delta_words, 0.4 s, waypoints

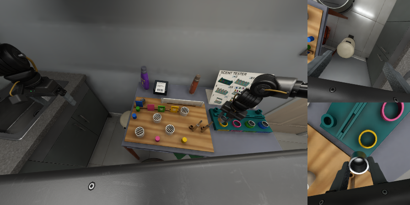R 445 592 293, -1 100 0, 74 1 -67, 38. L -421 375 261, 0 100 0, -100 0 -3, 110. Base. Camera 712, 0 82 57, 100 0 0

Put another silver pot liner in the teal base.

R right 104 down 9 near 2 tipaway 0 close 38 L right 0
